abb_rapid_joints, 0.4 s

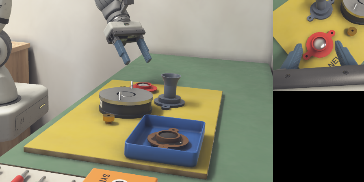R joints -23 5 132 -68 45 -62, 500 25 98, 52 -50 -70, -69 -72 0, 65. Torso joints 381. Camera 694 -1129 325, -16 95 -27, 98 18 4
MoveAbsJ [-22.7,4.7,132.1,-67.9,45.4,-61.9], vmax, fine, tool0;
g_MoveTo 65.0;
Set_torso [381.5];

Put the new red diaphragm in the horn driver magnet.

MoveAbsJ [-22.6,6.0,132.7,-69.6,44.4,-59.5], vmax, fine, tool0;
